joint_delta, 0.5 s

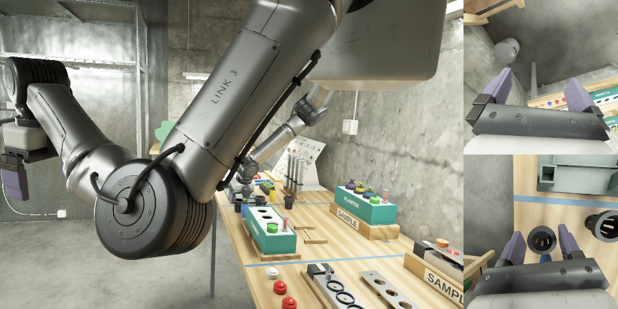R joints 31 53 -77 72 30 -42 -89, 445 -490 939, 30 -27 -91, -66 -75 0, 59. L joints 21 21 -8 105 -151 115 22, 495 294 1194, 8 -7 -99, 10 -99 7, 94. Torso joints 683. Base. Camera -4 612 1345, 40 -90 -18, -91 -41 4

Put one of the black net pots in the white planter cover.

R505519503533504483501486 L500500500500500500500500 B500500500
